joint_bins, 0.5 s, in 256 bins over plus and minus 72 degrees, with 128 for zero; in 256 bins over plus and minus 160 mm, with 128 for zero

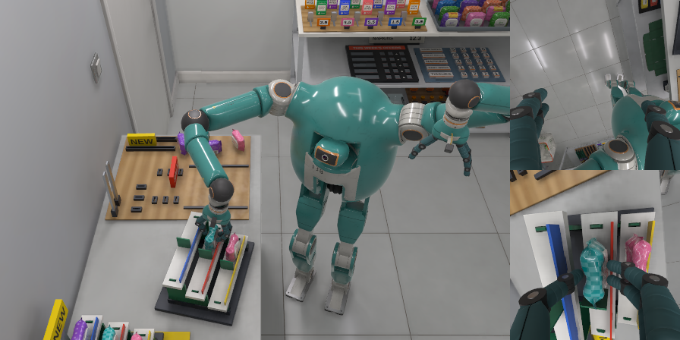R joints 84 63 -71 93 84 -94 -52, 504 -293 168, 3 -19 -98, -15 97 -20, 32, tips 0 -25 145, 12 24 147, -12 24 146. L joints 169 90 -119 101 -45 115 -48, 279 323 522, 0 0 -100, 0 -100 0, 126, tips 0 75 145, 12 -74 147, -12 -74 147. Torso joints 485. Base. Camera 1383 233 1543, -63 -27 -73, -37 93 -1

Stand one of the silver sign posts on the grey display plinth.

134 131 132 125 135 119 129 67 128 128 128 128 128 128 128 128 128 128 128 128 128 128 128 128 255 128 128 128 128 128 128 128 128 128 128 128 128 128
